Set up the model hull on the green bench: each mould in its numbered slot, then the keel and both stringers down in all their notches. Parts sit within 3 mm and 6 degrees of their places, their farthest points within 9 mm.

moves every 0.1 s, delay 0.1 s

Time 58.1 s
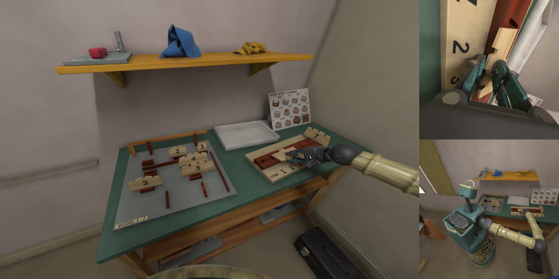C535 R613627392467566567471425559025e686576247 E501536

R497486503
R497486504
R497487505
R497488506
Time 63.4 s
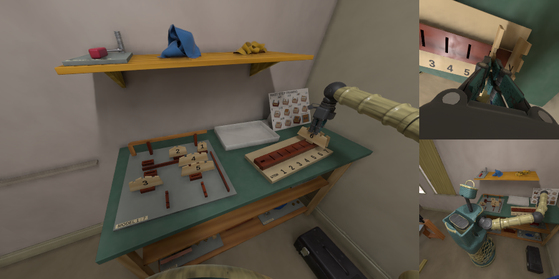C535 R656608428500600500590500544005e661554307 E501536

R499501501499500501500
R499503500
R499504500
R499504500
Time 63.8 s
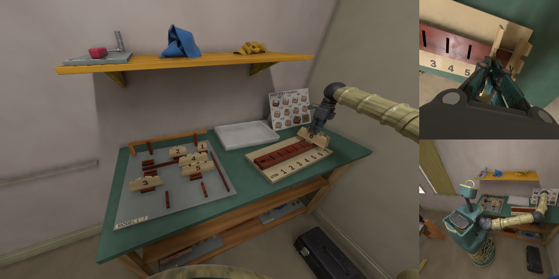C535 R656609428498600498590502544005e660555308 E501536

R499505499
R499505499
R499505499
R499505500
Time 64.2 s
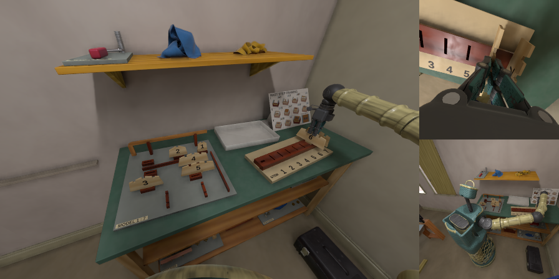C535 R656611428499600499590502544005e660555308 E501536

R499506500
R499506499e501506500
R499505499
R500506500
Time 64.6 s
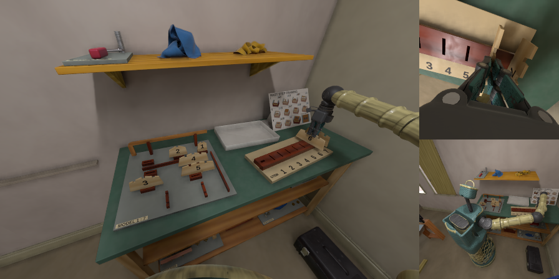C535 R656613428499600499590501544005e660556308 E501536

R500508500
R499510500
R500512500
R500514500
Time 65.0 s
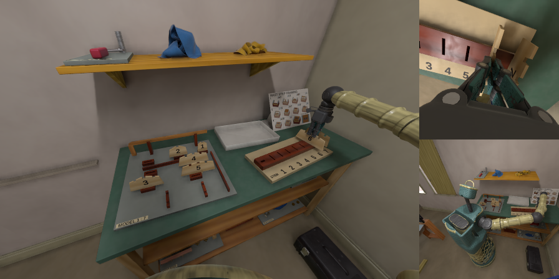C535 R656613428499600499590501544005e661557309 E501536

R500501501
hold
R500501500500500500500
hold
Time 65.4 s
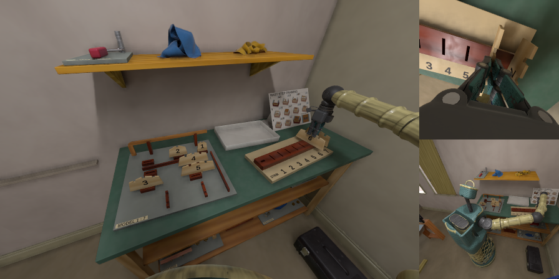C535 R656612428498600499589502545005e660556308 E501536

R499501500
hold
R500500500500500500500
hold
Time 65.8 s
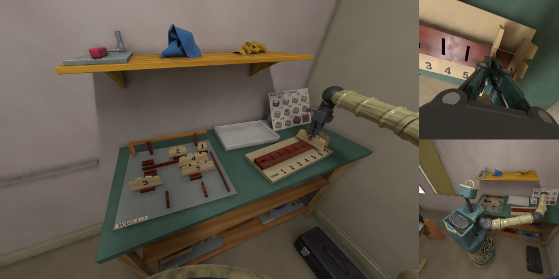C535 R656612428499600499589501545005e660556308 E501536

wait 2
R499500500500500500510
hold
R499500500500500500523
hold
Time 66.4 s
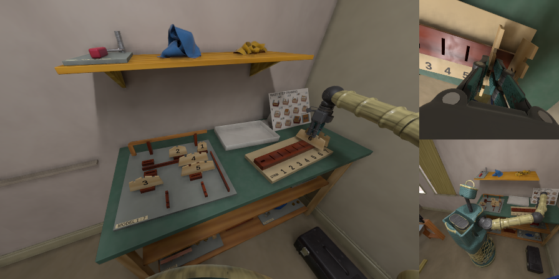C535 R656613428499600499589501545016e660556308 E501536

hold
hold
R499495500
R499486500
